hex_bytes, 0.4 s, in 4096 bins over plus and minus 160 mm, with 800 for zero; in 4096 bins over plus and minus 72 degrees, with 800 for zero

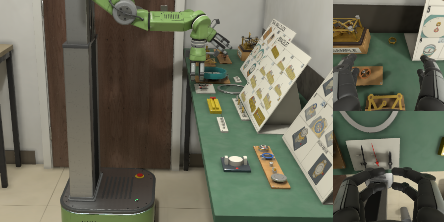R 140 539 1953, 0 100 1, -2 1 -100, 12, tips 19 -14 131, 18 14 131, -18 14 131, -18 -14 131. L 329 491 2457, 82 57 -4, -4 0 -100, 126, tips 18 79 144, 18 -79 144, -18 -79 144, -18 79 144. Base. Camera 587, 1 33 94, 100 -2 0

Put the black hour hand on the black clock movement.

7F683488D7F5800800E79800800800800800800800800800800800800801802805800800800000800800800800800800800800800800800800800800800
